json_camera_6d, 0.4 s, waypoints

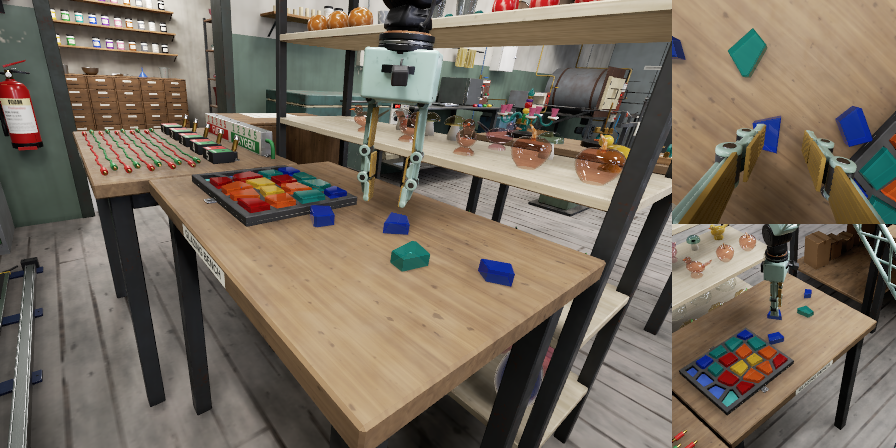R 97 -65 672, -7 92 39, -93 -20 29, 56. Camera 1073, 6 -92 -38
{"arm": {"position": [0.097, -0.065, 0.672], "rotation": [-0.348, 0.347, -0.871, -0.935, -0.199, 0.294], "gripper": 0.056}}

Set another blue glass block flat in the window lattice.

{"arm": {"position": [0.198, -0.018, 0.575], "rotation": [-0.144, 0.373, -0.916, -0.988, -0.109, 0.111], "gripper": 0.056}}
